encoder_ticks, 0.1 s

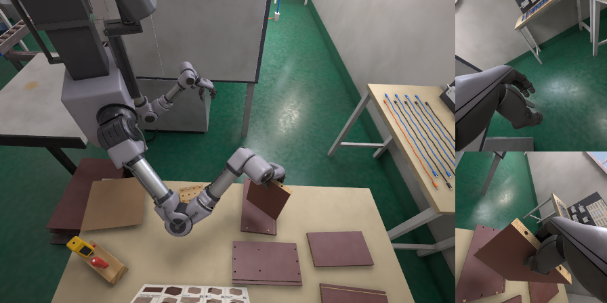R joints 22 45 113 55 -90 -18, 524 -416 1052, 9 -16 -98, 82 58 -2, 11, tips 15 31 124, 21 57 125, 5 57 125, -12 56 121, -30 55 109. L joints 7 3 126 3 -96 2, 463 279 951, -1 -1 -100, -100 0 1, 44, tips 15 -17 124, 23 -76 125, 5 -76 125, -13 -76 122, -34 -77 110. Torso joints 473. Base. Camera 191 -791 1855, 22 57 -79, 94 -33 3
2293,2556,3337,2678,1026,1840,11,15,31,124,21,57,125,5,57,125,-12,56,121,-30,55,109,2125,2082,3483,2081,954,2075,44,15,-17,124,23,-76,125,5,-76,125,-13,-76,122,-34,-77,110,473,0,0,2048

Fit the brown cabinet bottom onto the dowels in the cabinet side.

2274,2652,3311,2823,1087,1754,0,23,84,88,18,24,106,5,41,117,-12,49,118,-31,54,109,2126,2080,3482,2079,955,2074,44,15,-18,124,23,-76,126,5,-76,125,-13,-76,122,-34,-77,110,473,0,0,2048
